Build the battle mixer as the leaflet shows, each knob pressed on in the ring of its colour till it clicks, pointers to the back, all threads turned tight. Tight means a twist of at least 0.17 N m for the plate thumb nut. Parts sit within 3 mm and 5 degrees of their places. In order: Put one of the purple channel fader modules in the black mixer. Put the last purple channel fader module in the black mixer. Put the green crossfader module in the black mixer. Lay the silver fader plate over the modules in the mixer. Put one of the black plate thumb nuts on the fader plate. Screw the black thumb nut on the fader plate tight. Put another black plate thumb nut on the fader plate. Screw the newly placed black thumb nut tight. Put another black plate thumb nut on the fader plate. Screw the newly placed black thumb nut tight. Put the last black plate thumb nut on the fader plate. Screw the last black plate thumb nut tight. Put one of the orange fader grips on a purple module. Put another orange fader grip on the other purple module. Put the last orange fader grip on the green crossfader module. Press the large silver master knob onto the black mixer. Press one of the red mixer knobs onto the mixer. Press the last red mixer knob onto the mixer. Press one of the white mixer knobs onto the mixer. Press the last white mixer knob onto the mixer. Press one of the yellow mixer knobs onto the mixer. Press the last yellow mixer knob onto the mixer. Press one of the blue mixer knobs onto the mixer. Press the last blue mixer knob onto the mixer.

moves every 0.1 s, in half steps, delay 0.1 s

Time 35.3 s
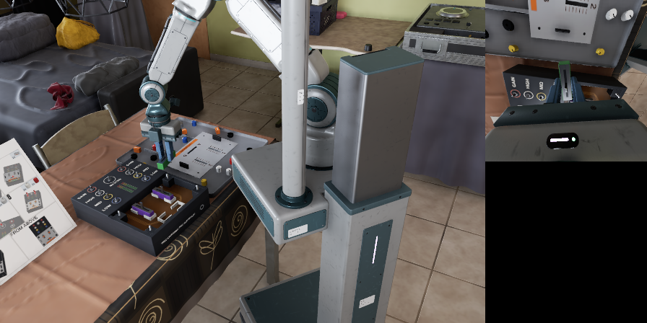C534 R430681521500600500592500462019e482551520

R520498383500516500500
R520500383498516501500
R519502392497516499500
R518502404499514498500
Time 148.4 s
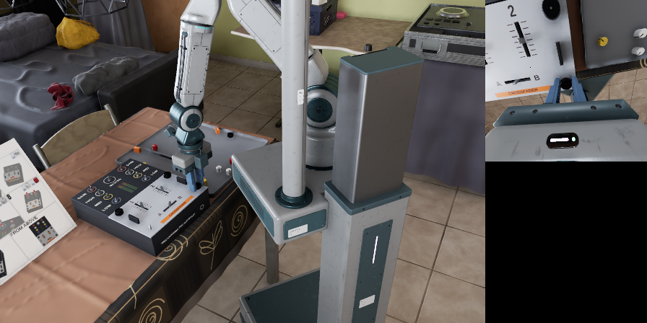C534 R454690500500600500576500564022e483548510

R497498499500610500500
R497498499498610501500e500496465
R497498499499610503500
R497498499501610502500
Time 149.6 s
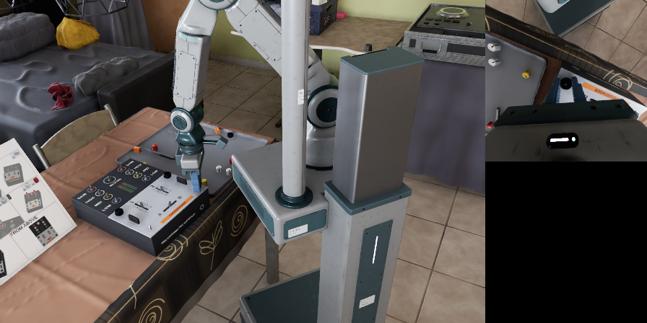C534 R454690500501600500475500403022e482548490

R495498502501610502500
R495498502501610502500
R495498502501610502500e502510455
R496498502501610502500
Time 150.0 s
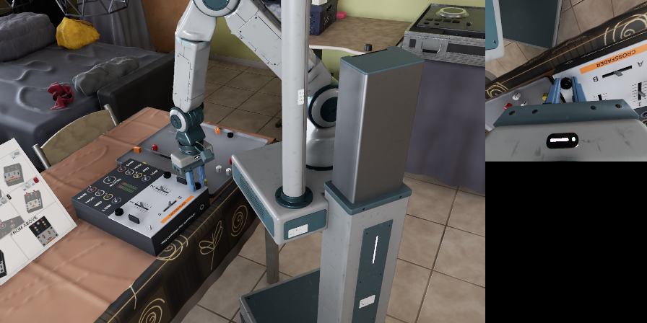C534 R454690500501600500411501453022e482550481

R497498503501610502500
R497498503500610500500e499514454
R497498503500610500500
R497498503501610502500
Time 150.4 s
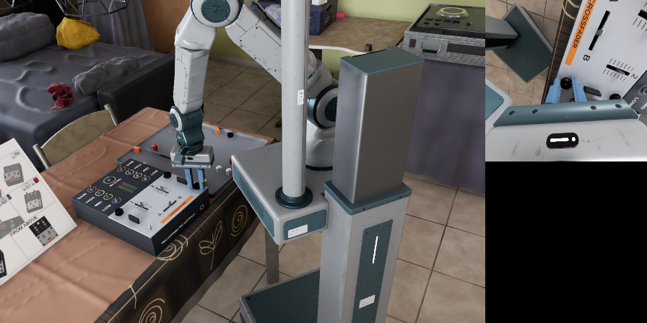C534 R454690500501600500403501525022e482552474

R497498503500610500500e502518455
R499498503500610500500
R499498503500610500500
R499498503500610500500e501520458
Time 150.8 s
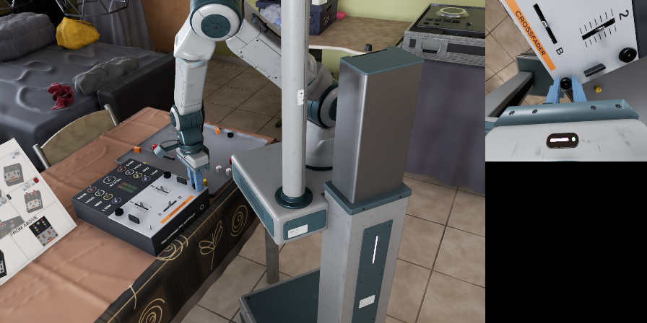C534 R454690500500600499454501589022e481556465

R499498503500610500500
R499498503500610500500
R498498501500602500500e502520466
R498498501500564500500
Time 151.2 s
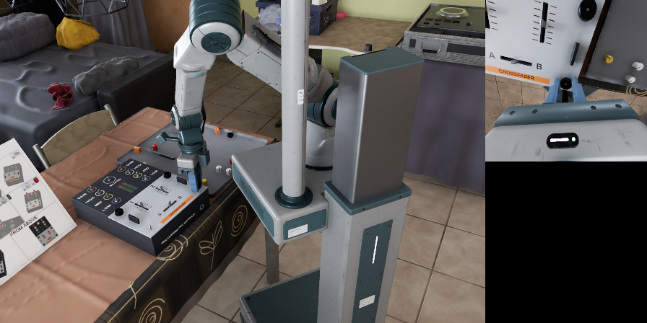C534 R454690501500600500535500594021e481560457

R498498501500522500500
hold
hold
R498498501500500500514
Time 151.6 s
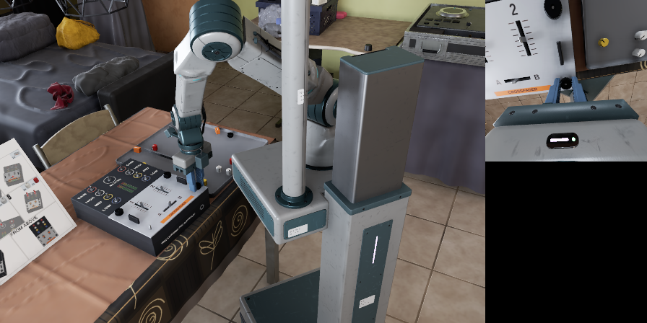C534 R454690501500600500560500580021e481562454

hold
hold
hold
R502500499500474500500
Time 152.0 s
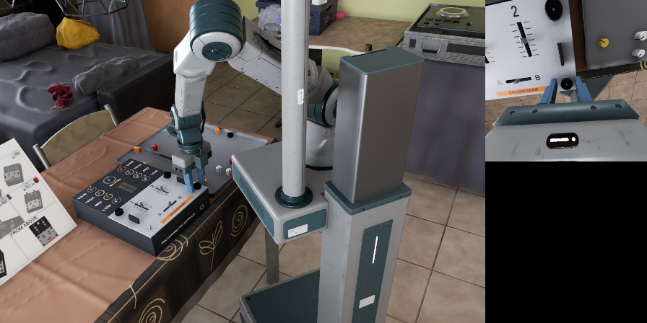C534 R454690501500600500560500580035e482562454

R502500499500430500500e500488520
R503500501500400500500
R501500502500390500500
R500500500500390500500e500480533
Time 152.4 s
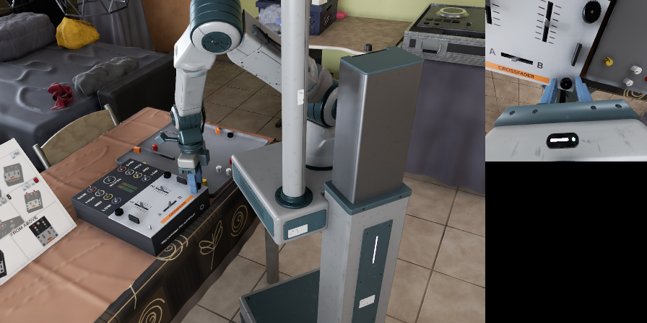C534 R454690501500600499509501600035e482559458

R500500500500390500500
R500498500503390501500
R501498502501390502500e501480537
R503500501500390500500
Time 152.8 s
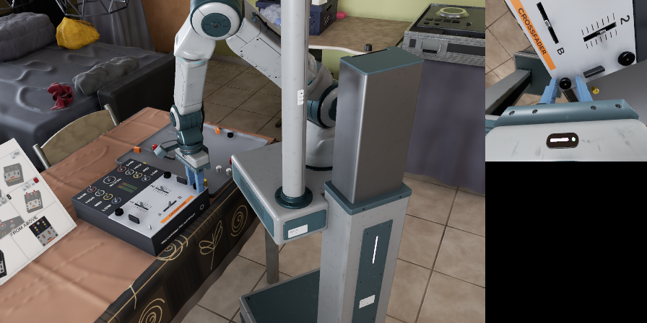C534 R454690501500600500425500566035e482554468

R500500500502390499500
R500500500502390499500
R500498500500392500500
R500500500500392500500
